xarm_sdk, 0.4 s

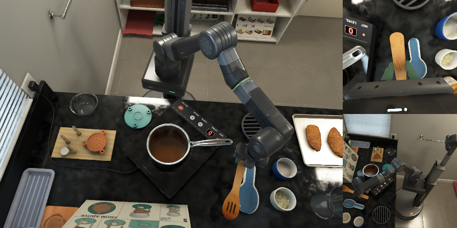R 559 437 139, 0 0 -100, 15 99 0, 32. Base. Camera 868 199 1010, -45 -9 -89, -24 97 3
arm.set_servo_cartesian([559.3, 437.1, 138.9, -179.9, -0.2, 171.6])
arm.set_gripper_position(249)
base.move(0.0, 0.0, 0.0)

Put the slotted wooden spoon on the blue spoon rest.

arm.set_servo_cartesian([553.8, 445.7, 134.8, -180.0, -0.2, 177.9])
arm.set_gripper_position(7)
base.move(0.1, 0.2, 0.0)
